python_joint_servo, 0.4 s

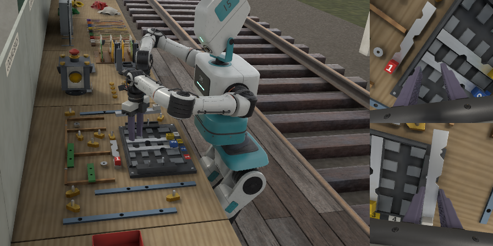R joints 109 46 -99 121 -77 88 -110, 374 -171 109, 0 0 -100, 6 -100 0, 28. L joints 101 23 -94 97 101 -89 26, 443 64 99, -1 0 -100, -74 -68 0, 42. Torso joints 281. Base. Camera 729 1620 953, -27 -85 -44, -96 27 7
right.servo_j([1.902, 0.805, -1.731, 2.107, -1.338, 1.529, -1.928])
right.gripper.move(0.028)
left.servo_j([1.764, 0.402, -1.647, 1.685, 1.754, -1.556, 0.446])
left.gripper.move(0.042)
torso.move(0.281)
base.move(0.000, 0.000, 0.000)

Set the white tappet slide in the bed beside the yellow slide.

right.servo_j([1.872, 0.540, -1.733, 2.113, -1.354, 1.434, -1.584])
right.gripper.move(0.000)
left.servo_j([1.689, 0.304, -1.646, 1.355, 1.690, -1.557, -0.394])
